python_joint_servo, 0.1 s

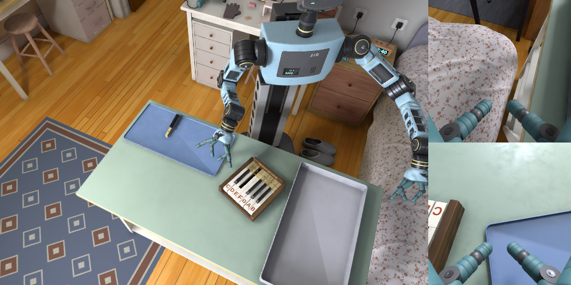R joints -28 10 13 142 -11 -79 127, 376 -394 97, 54 -44 -72, -65 -76 -1, 112, tips 19 -88 118, 19 88 118, -19 17 131, -19 -17 131. L joints 38 51 -35 79 -121 48 -90, 662 367 125, 70 -15 -69, -20 -98 1, 112, tips 19 88 119, 19 -88 119, -19 -17 132, -19 17 131. Torso joints 736. Base. Camera 1061 -457 1254, -55 5 -83, 9 100 0
right.servo_j([-0.489, 0.176, 0.219, 2.471, -0.189, -1.383, 2.221])
right.gripper.move(0.112)
right.move_thumb(0.019, -0.088, 0.118)
right.move_index(0.019, 0.088, 0.118)
right.move_middle(-0.019, 0.017, 0.131)
right.move_ring(-0.019, -0.017, 0.131)
left.servo_j([0.668, 0.888, -0.604, 1.379, -2.112, 0.833, -1.569])
left.gripper.move(0.112)
left.move_thumb(0.019, 0.088, 0.119)
left.move_index(0.019, -0.088, 0.119)
left.move_middle(-0.019, -0.017, 0.132)
left.move_ring(-0.019, 0.017, 0.131)
torso.move(0.736)
base.move(0.000, 0.000, 0.000)

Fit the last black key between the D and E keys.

right.servo_j([-0.669, 0.219, 0.522, 2.477, 0.127, -1.219, 2.097])
right.move_index(0.019, 0.089, 0.118)
right.move_ring(-0.019, -0.018, 0.131)
left.servo_j([0.667, 0.889, -0.604, 1.382, -2.114, 0.833, -1.567])
left.move_middle(-0.019, -0.017, 0.131)
